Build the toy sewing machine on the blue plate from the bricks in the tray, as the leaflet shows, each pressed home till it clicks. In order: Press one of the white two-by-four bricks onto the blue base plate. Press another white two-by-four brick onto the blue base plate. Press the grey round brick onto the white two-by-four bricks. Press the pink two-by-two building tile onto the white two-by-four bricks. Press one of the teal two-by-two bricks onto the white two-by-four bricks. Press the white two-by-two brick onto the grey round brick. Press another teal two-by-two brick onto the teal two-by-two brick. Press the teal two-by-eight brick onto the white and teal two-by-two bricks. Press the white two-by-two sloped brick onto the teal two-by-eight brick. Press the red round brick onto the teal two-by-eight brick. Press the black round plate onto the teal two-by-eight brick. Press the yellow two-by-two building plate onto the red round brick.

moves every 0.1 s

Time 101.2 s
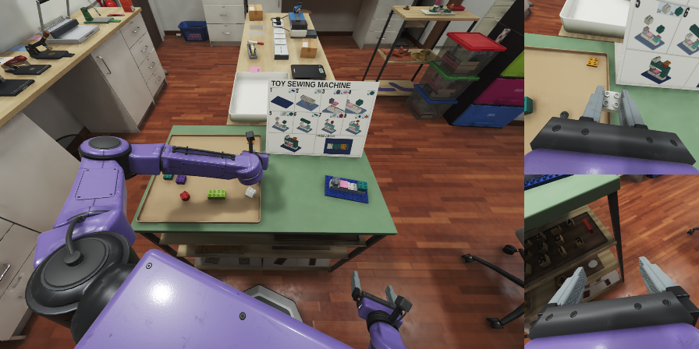C554 R589677274532557575592500461094e592609160 L500641381513557581599500484031e412583323 E523554

L563483478
L565488477500501500500
L566490477500502500500
L566492477
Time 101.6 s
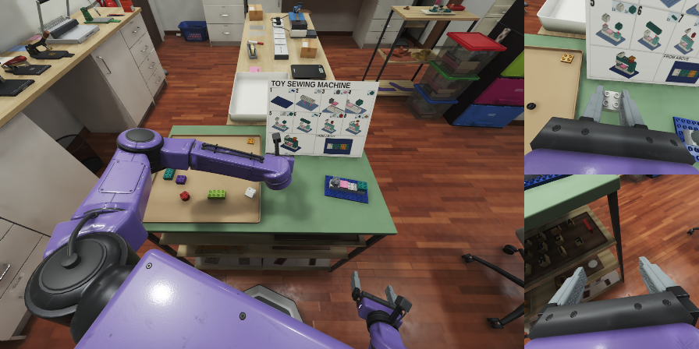C554 R589677274532557575592500461094e592609160 L521637374514558581598500483031e429583330 E523554

L566493477e561503507
L566494477500502499500e562505502
L566496476e561505498
L566497476500502499500e562506493
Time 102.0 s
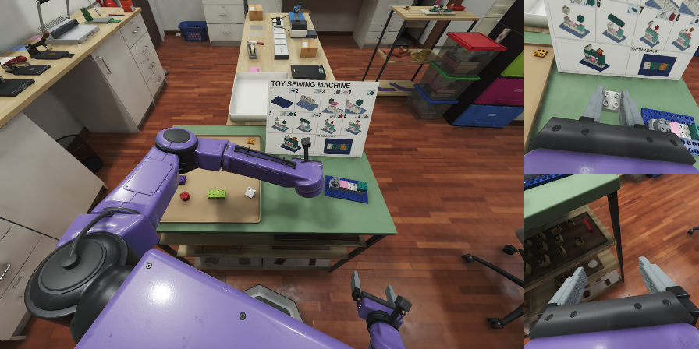C554 R589677274532557575592500461094e592609160 L542635367515558580598500481031e449584331 E523554

L565499476
L562501477500502500500
L558504479
L549508482
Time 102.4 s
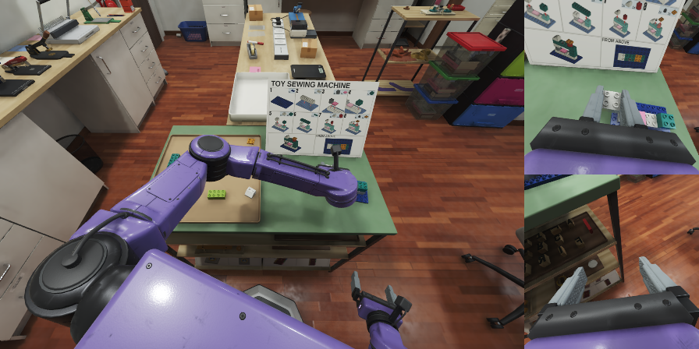C554 R589678274532557575592500461094e592609160 L562636360516558580598500480031e469586327 E523554

L539512486
L527514490
L516515494
L508512498
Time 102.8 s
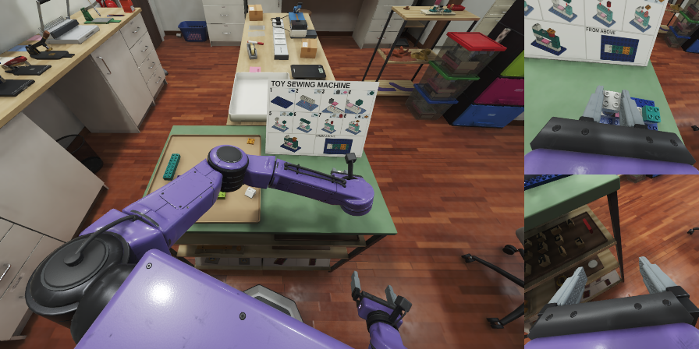C554 R589677274532557575592500461094e591609160 L570640357517558580598500480031e480589322 E523554

L503509499
hold
hold
hold
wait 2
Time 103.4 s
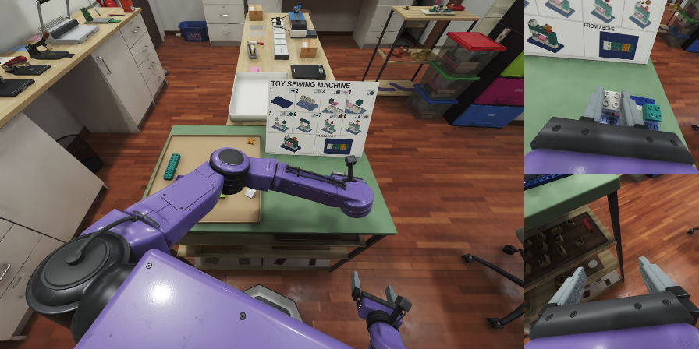C554 R589677274532557575592500461094e592609160 L571642357517558580598500479031e481590321 E523554

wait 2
L500501501
L500502501
L499503502
L499503502
L499504501
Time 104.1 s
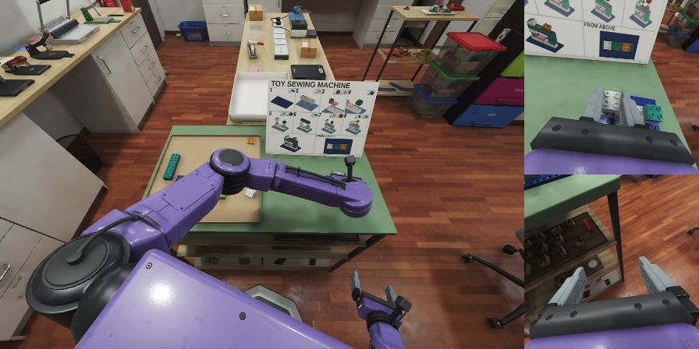C554 R589677274532557575592500461094e592609160 L571643357517557580598500479031e480591321 E523554

L500504501
L500504500
L500503500
L500504500
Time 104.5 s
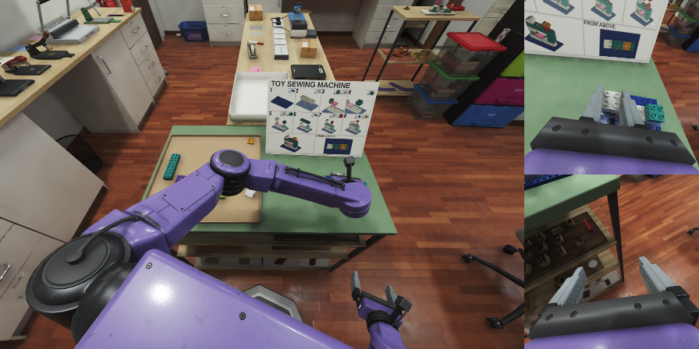C554 R589677274532557575592500461094e592609160 L571644357517557580598500479031e481592320 E523554

L500505500
L500507500
L500510500
L500513500500501500500
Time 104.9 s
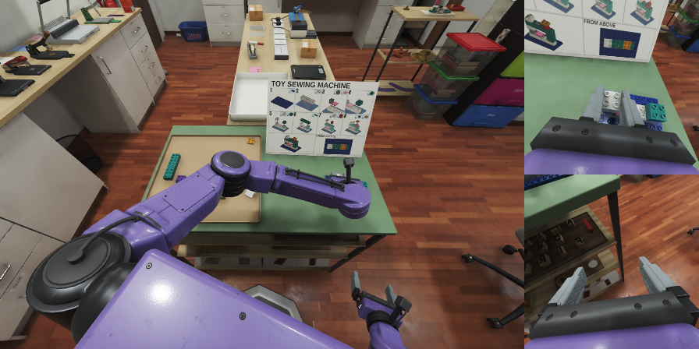C554 R589677275532557576592500461094e592609160 L571645358517557580598500479031e481592320 E523554

L500515500
L500514500
hold
hold
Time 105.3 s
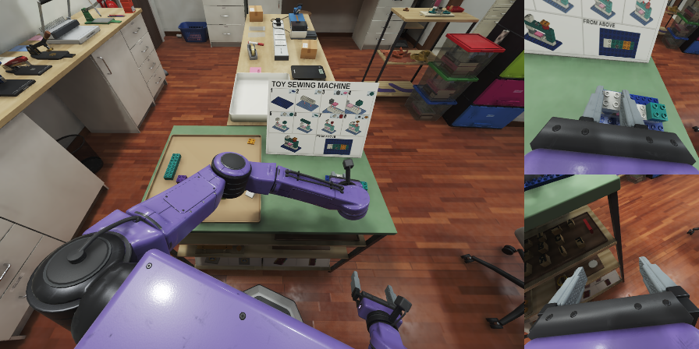C554 R590677275532557576592500461094e592610161 L572646358518555581598500479031e482593321 E523554

hold
L499508500
L499502500
L499501500
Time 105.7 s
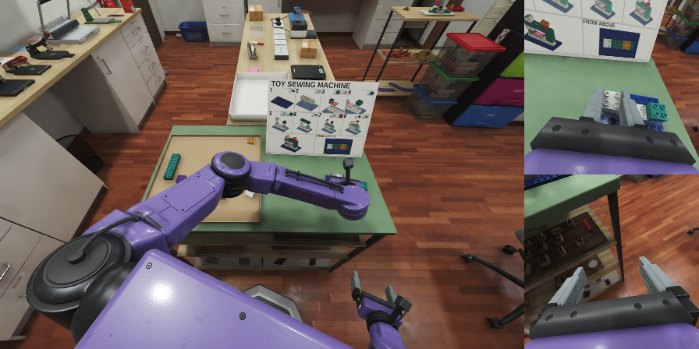C554 R589677275532557576592500461094e592609160 L571646358518556581598500479031e481593320 E523554

L500501500498500501513
hold
L500500500
hold
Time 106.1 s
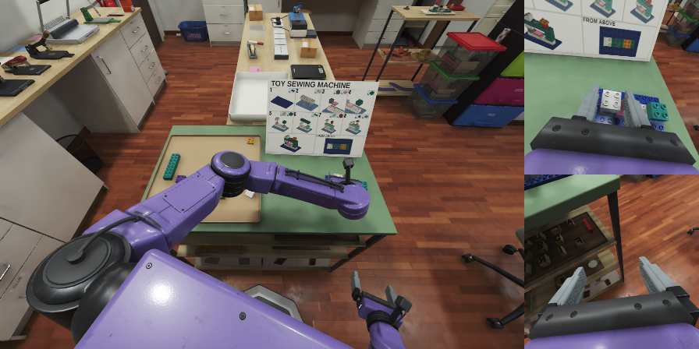C554 R589677274532557575592500461094e592609160 L571646357517557580598500479044e481592320 E523554

L500498500
L500490500
L498480501
L487469503499498500500
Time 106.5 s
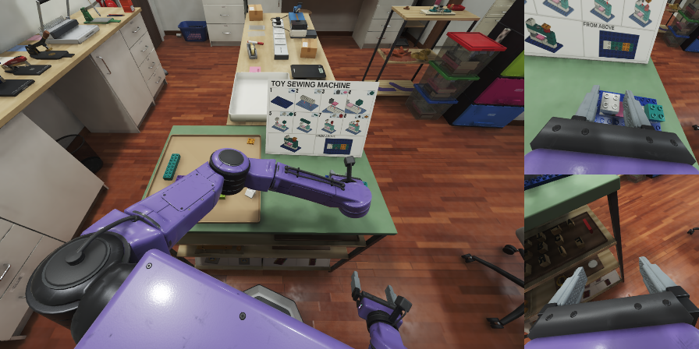C554 R589677274532557575592500461094e592609160 L571642357518557580598500479044e480591321 E523554

L473465506498496500506
L455468510498494500500
L441477514497493500500e451482523
L432487516497492501500e445489520
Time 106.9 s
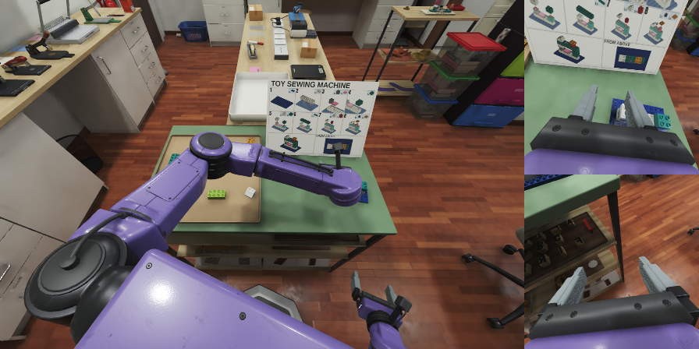C554 R589677274532557576592500461094e592609160 L557633360513559580599499484050e470584327 E523554

L427494517496491501500e442492516
L426498517496490501500
L425500516496490501500
L425502516496489501500
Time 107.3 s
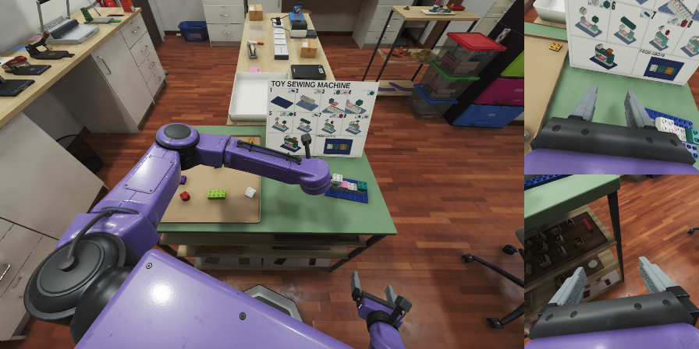C554 R589678274532557575592500461094e592609160 L533632366505562578600499494050e451581332 E523554

L424504516496489501500
L424505516496488500500
L424506516495488500500
L425507516495488500500
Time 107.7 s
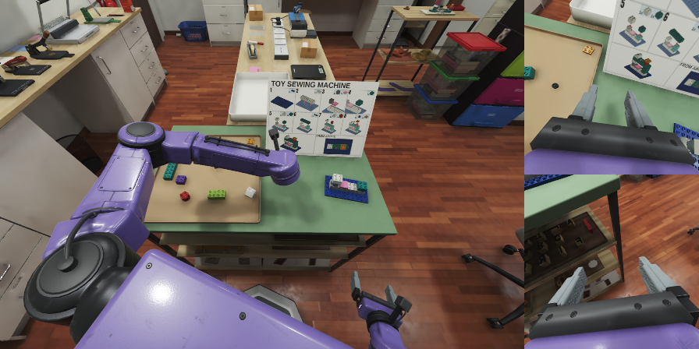C554 R589678274532557575592500461094e592609160 L510633371496566575600499506050e432580331 E523554

L425508516495489500500
L425509515496489500500e444501479
L426510515496490500500
L426511515496490500500
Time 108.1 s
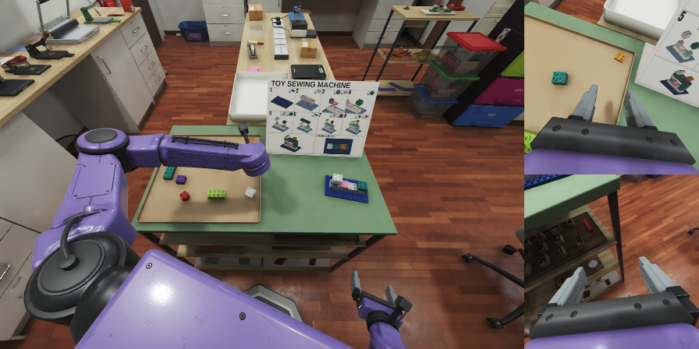C554 R589677274532557575592500461094e592609160 L486636376488570571598500518050e414579325 E523554

L427512515496490500500
L431513515497491500500
L435516514497492500500
L444517512498494500500
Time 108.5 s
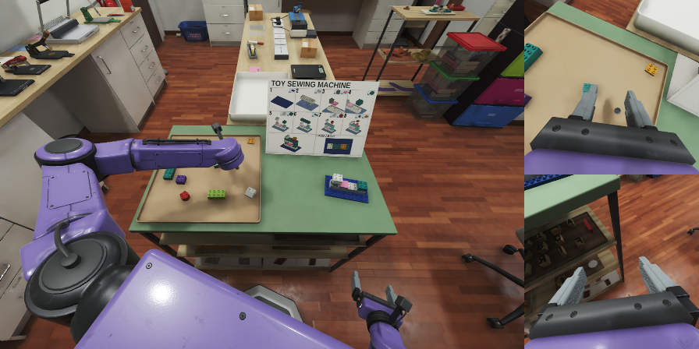C554 R589677274532557575592500461094e592609160 L464640381481572566596500527050e400578316 E523554

L454518510
L468518506499498500500
L479518504
L489514502
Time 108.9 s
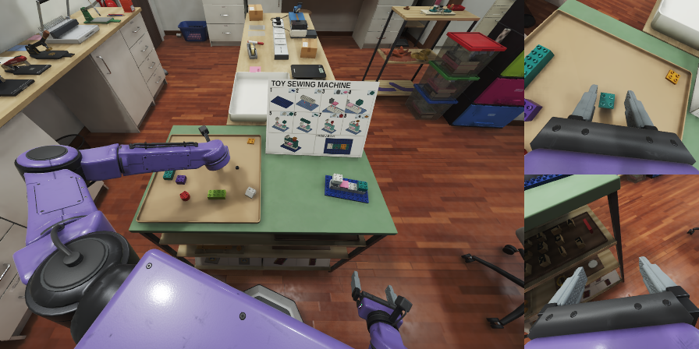C554 R589677274532557575592500461094e592609160 L453646383480573565596500530050e394578311 E523554

L495509501
L499505500
hold
hold
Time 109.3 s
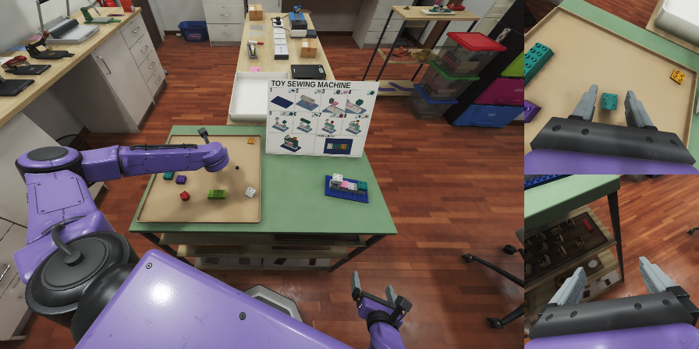C554 R589677274532557575592500461094e592609160 L453648383480573565596500530050e394578311 E523554

hold
L500504500500499499500
L500508501500498499500
L500514501
L500517502500498500500
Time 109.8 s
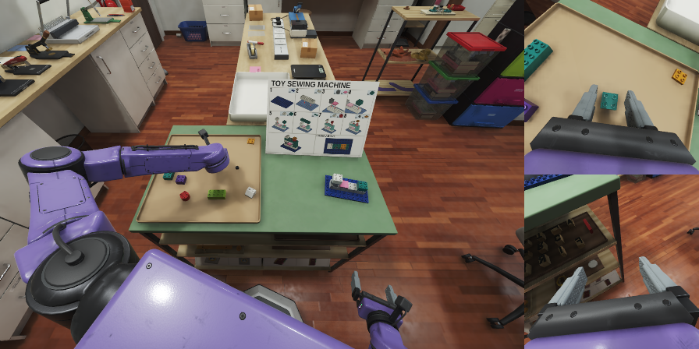C554 R589677274532557575592500461094e592609160 L453650383479573565595500531050e395579311 E523554

L500518501
L500516500
L500512500
L500508500
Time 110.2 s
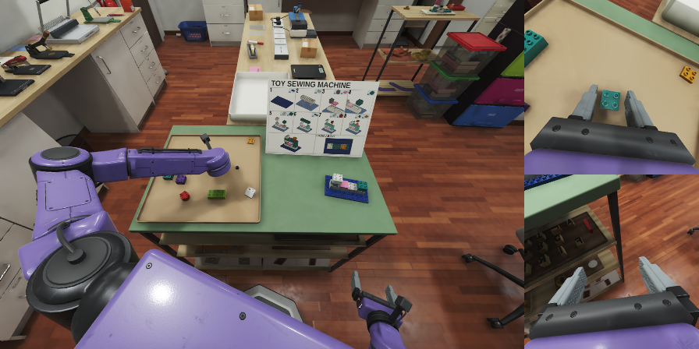C554 R589677274532557575592500461094e592609160 L453655383478573564595500532050e397581312 E523554

hold
hold
hold
L500500500500500500460
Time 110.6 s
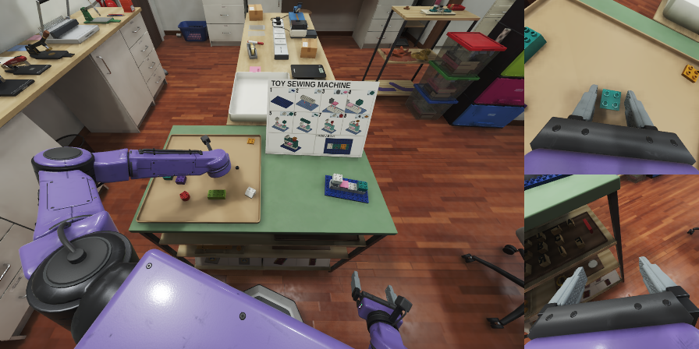C554 R589677274532557575592500461094e592609160 L453656383478573565595500532050e397581313 E523554

L500500500500500500460
L500500500500500500468
hold
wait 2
L500490499
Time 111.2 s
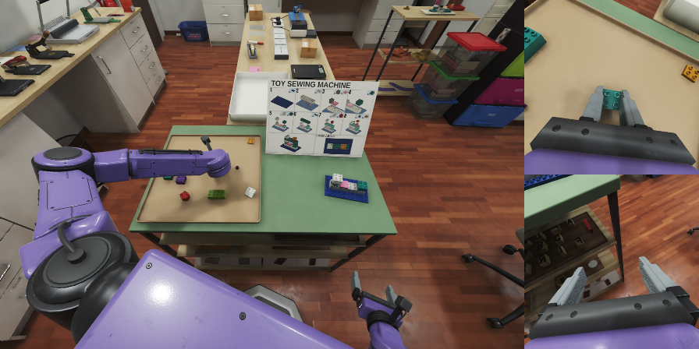C554 R589677274532557575592500461094e592609160 L453656383478573564595500532031e397581313 E523554

L502480499500501500500
L513468498500506500500
L526462496500512500500
L541463493500518500500e499495500
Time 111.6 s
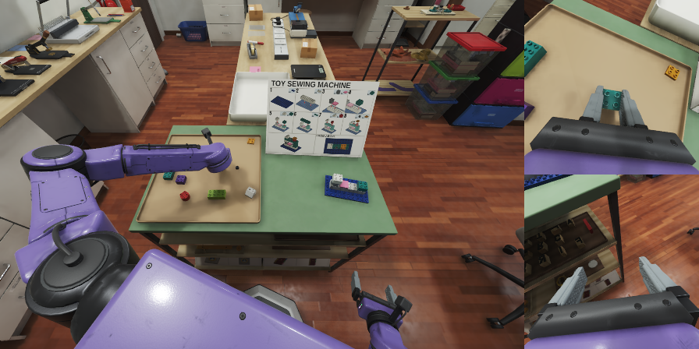C554 R589677274532557575592500461094e592609160 L457647383483573566597500525031e396579312 E523554

L552469491500522500500
L557476489500524500500
L559481489501525500500
L557485489500525499500
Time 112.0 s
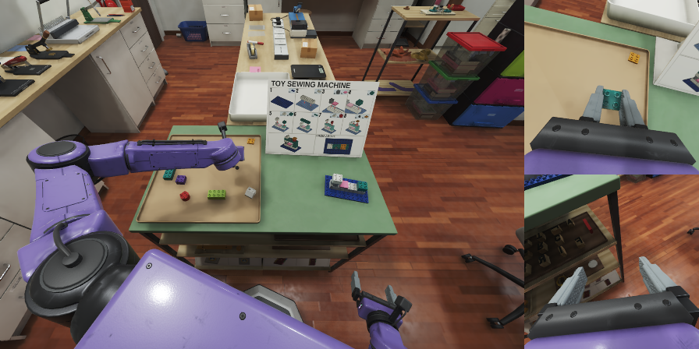C554 R589677274532557575592500461094e592609160 L475639379501573568600500499031e398578314 E523554

L556487489500526499500
L554490488500526499500
L553490488500526500500
L551491488500525500500
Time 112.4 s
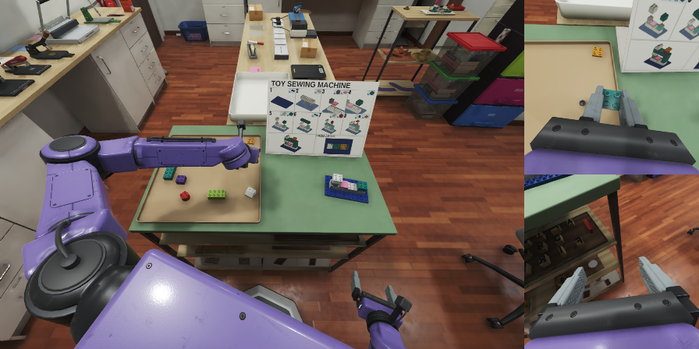C554 R589677274532557575592500461094e592609160 L493635376520573565596500471031e402578317 E523554

L550492489500525500500e514502510
L549493489500525499500e514505509
L549493488500525499500
L548494488500525499500
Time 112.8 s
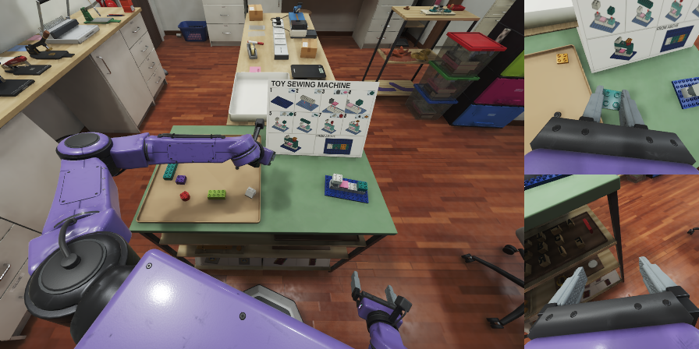C554 R589677274532557575592500461094e592609160 L509633372537573557584500446031e407579321 E523554

L548494488500526499500
L548494488500526499500
L547495487500525499500
L547495487501525500500
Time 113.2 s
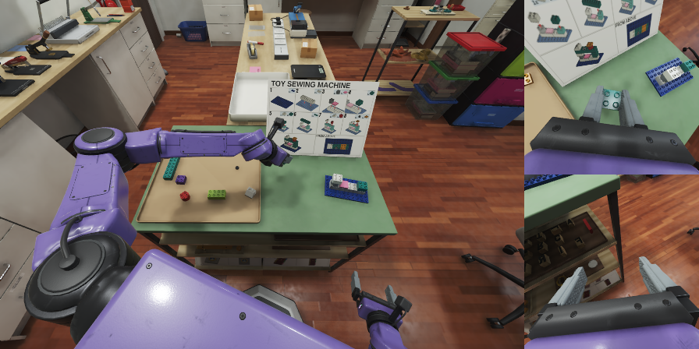C554 R589677274532557575592500461094e592609160 L524632368552573544565499424031e414579325 E523554

L547496487501525500500
L548496486500525500500
L548496486500525499500
L549496486500525499500
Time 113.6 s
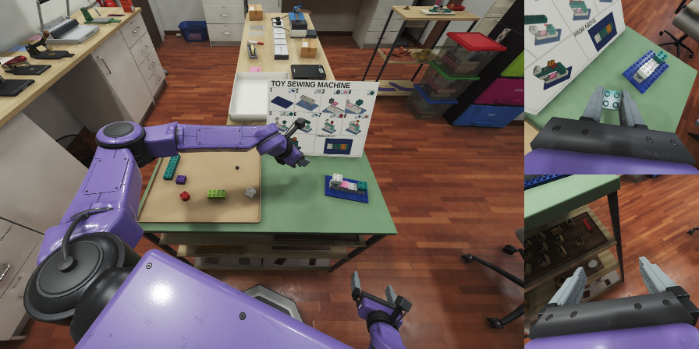C554 R589677274532557575592500461094e592609160 L540630364562573528542500409031e423578329 E523554

L549497486500525499500e537504509
L551498485500525500500e543507508
L552498485500525500500
L555499484500525500500
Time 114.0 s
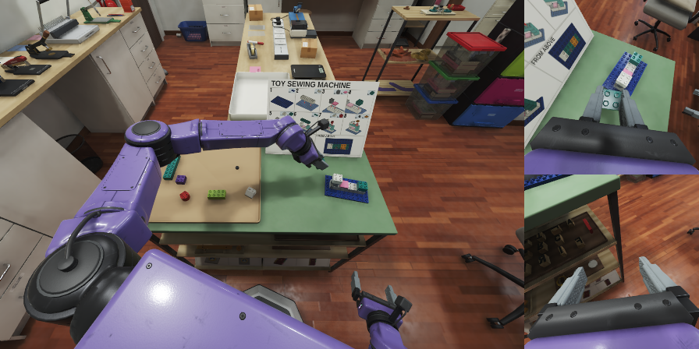C554 R589677274532557575592500461094e592609160 L556630359567573510515500401031e437579332 E523554

L556499483500525499500
L557502483500524499500
L557504483500523499500
L551508485500519499500
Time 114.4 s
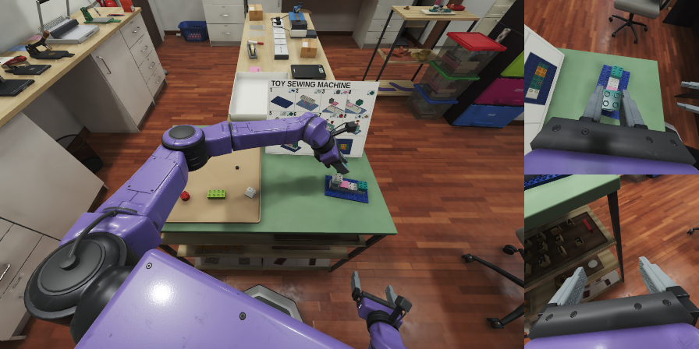C554 R589677274532557575592500461094e592609160 L574631354568573491488499401031e456582331 E523554

L544510487501514499500
L531513491501508500500
L520514494501504500500
L510511498
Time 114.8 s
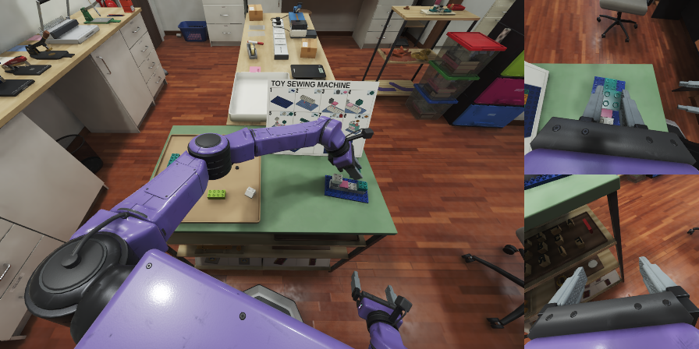C554 R589677274532557575592500461094e592609160 L584634351567573485478500402031e470585327 E523554

L504508499
L501505501
hold
hold
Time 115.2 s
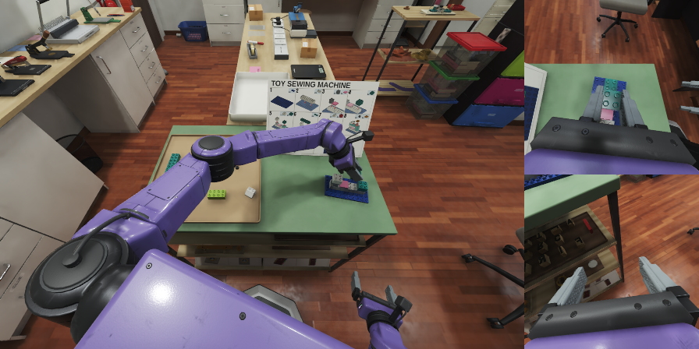C554 R589677274532557575592500461094e592609160 L585636351567573485478500402031e472586326 E523554

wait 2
L503501499
L507502498
L514506497
L518510496500500501500
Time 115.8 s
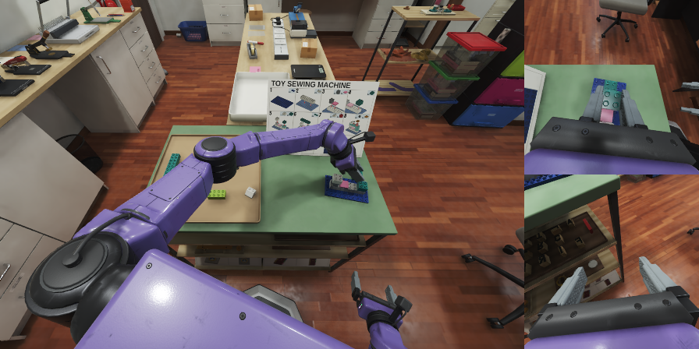C554 R589677274532557575592500461094e592609160 L587637351567573485478500402031e474586325 E523554

L522514495
L523516495
L520516496
L515514497500499501500
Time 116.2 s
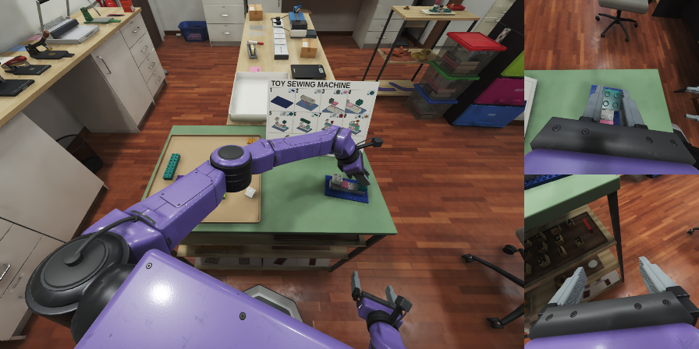C554 R589677274532557575592500461094e592609160 L594642349566573485478500402031e484588320 E523554

L509510498
L504506499
L501504500
L500504500
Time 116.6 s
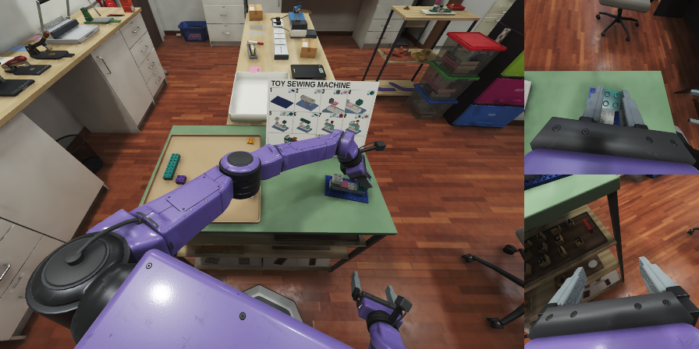C554 R589677274532557575592500461094e592609160 L596644349566574485479499402031e488588316 E523554

L500504500
L500505500
L500508500
L500512500
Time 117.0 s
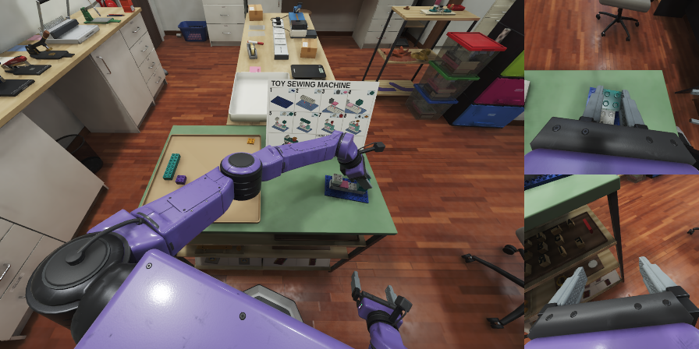C554 R589677274532557575592500461094e592609160 L596645349566574485479499402031e489589316 E523554

L500515500
L500517500
L500516500500500501500
hold
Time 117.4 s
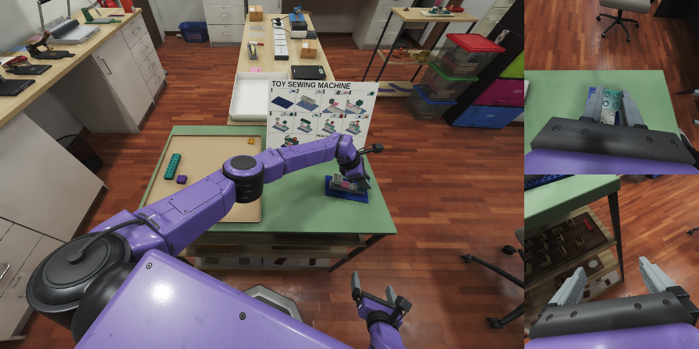C554 R590677275532557576592500461094e592609161 L597646350567573486479500402031e491590316 E523554

hold
hold
L500509500
L500502500
L500501500
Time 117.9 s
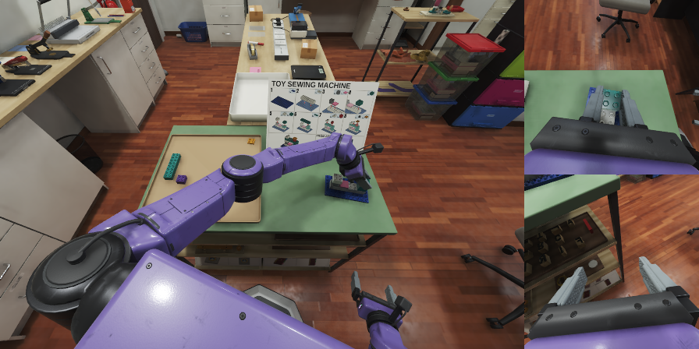C554 R589677275532557576592500461094e592609161 L597646350567573486479500402031e489590316 E523554

L500501500500500502513
hold
hold
hold
